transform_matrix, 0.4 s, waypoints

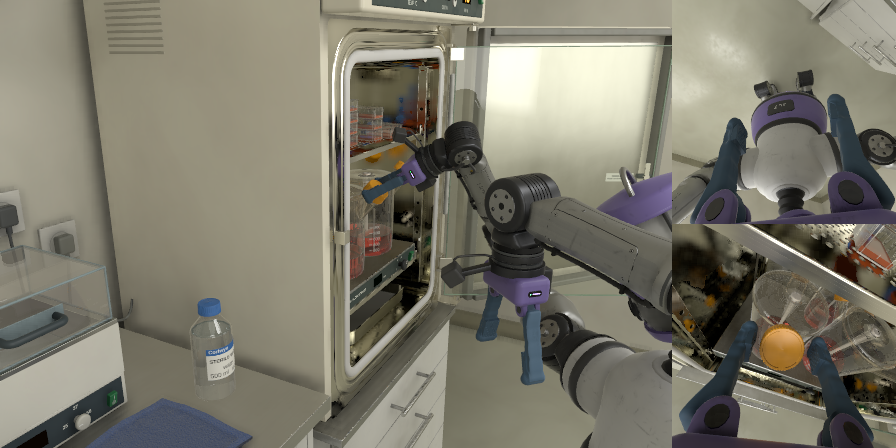R 309 -578 312, 64 -57 -51, -61 -78 12, 64. L 304 -52 209, 0 0 -100, 0 -100 0, 100. Camera 710 555 607, -25 -92 -30, -96 27 -1
right matrix: 0.464 -0.610 0.642 0.309 -0.236 -0.784 -0.574 -0.578 0.854 0.115 -0.508 0.312; gripper: 0.064
left matrix: 1.000 0.002 -0.001 0.304 0.002 -1.000 -0.001 -0.052 -0.001 0.001 -1.000 0.209; gripper: 0.100

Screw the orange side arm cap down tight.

right matrix: 0.752 -0.406 0.520 0.310 -0.136 -0.867 -0.480 -0.578 0.645 0.291 -0.707 0.311
left matrix: 1.000 0.002 0.000 0.304 0.002 -1.000 -0.001 -0.052 0.000 0.001 -1.000 0.209
